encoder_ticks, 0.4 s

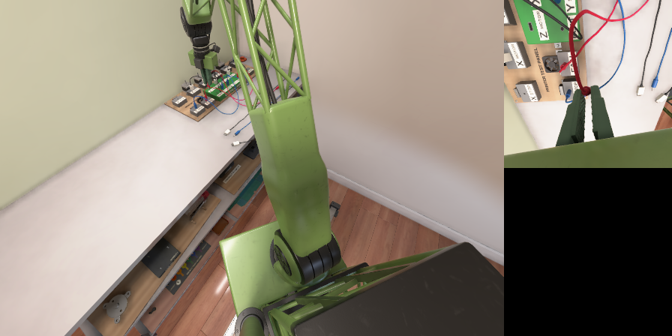R joints -6 33 99 1 49 49, 835 90 146, -2 1 -100, -68 -73 0, 11. Torso joints 543. Base. Head -20 55. Camera 7 171 632, 54 -19 -82, -34 -94 0
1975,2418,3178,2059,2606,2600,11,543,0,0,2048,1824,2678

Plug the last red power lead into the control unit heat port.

1973,2458,3162,1833,2463,2720,0,543,0,0,2048,1825,2678
